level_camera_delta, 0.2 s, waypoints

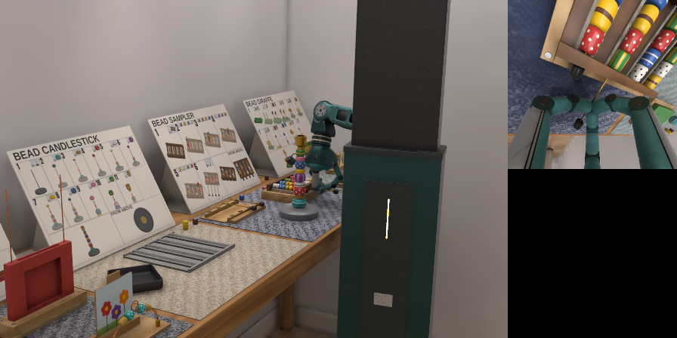R 222 525 1982, 15 94 29, 49 -33 81, 1, tips 0 -10 137, 7 4 136, -7 4 137. Base. Camera 560, 0 23 97, 100 -1 0

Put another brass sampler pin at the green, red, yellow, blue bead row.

R495500502500500500499t500504497i495497497m503496496 B500500500
